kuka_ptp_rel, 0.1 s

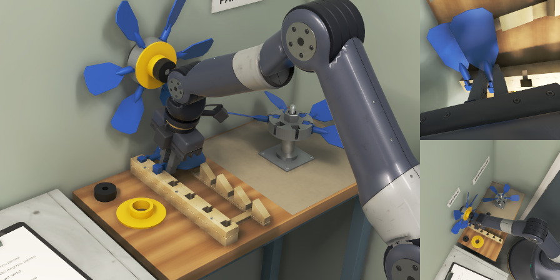R joints 7 48 71 -1 44 93, 649 -76 41, 28 -5 -96, -95 16 -28, 13. Torso joints 507. Base. Camera -160 814 831, 53 -67 -52, -76 -64 5

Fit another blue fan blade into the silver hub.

PTP_REL {A1 1.08, A2 -0.95, A3 0.03, A4 2.23, A5 1.05, A6 -7.05}
GRIP(0.0)
